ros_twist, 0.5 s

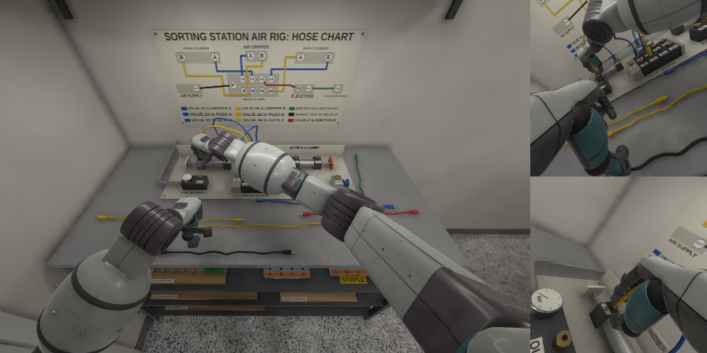R 830 271 78, 35 21 -91, 66 64 40, 26, tips 21 39 153, 34 77 154, 9 94 156. L 467 209 88, 5 0 -100, -99 -9 -5, 35, tips 23 -20 140, 23 -96 142, 9 -54 93. Base. Head 0 45. Camera 118 0 665, 71 0 -71, 0 -100 0

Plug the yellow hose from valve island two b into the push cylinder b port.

right_twist: {linear: {x: -0.003, y: 0.020, z: 0.007}, angular: {x: -0.12, y: 0.02, z: 0.00}}
right_gripper: {position: 0.033}
right_thumb: {thumb_x: 0.000, thumb_y: -0.002, thumb_z: 0.001}
right_index: {index_x: -0.001, index_y: 0.007, index_z: -0.001}
right_middle: {middle_x: -0.001, middle_y: -0.016, middle_z: -0.002}
left_twist: {linear: {x: 0.000, y: 0.000, z: 0.000}, angular: {x: 0.00, y: 0.00, z: 0.00}}
left_gripper: {position: 0.035}
left_thumb: {thumb_x: 0.000, thumb_y: 0.000, thumb_z: 0.000}
left_index: {index_x: 0.000, index_y: 0.000, index_z: 0.000}
left_middle: {middle_x: 0.000, middle_y: 0.000, middle_z: 0.000}
cmd_vel: {linear: {x: 0.000, y: 0.000}, angular: {z: 0.000}}
head: {pan: 0.00, tilt: 0.00}
